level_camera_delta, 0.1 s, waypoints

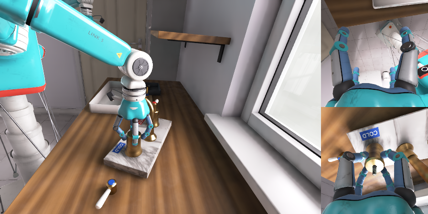R -56 290 381, 0 100 -1, 97 0 24, 40, tips 0 -26 123, 26 0 123, 0 27 123, -27 0 123. L -425 81 1017, 0 100 0, 67 0 -74, 126, tips 0 73 123, 73 0 123, 0 -73 123, -73 0 123. Base. Camera 379, 4 44 90, 100 -9 0

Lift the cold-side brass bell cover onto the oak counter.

R501463500500500500486t500516493i477500489m500476489r525500488 L500500500500500500500 B499500500
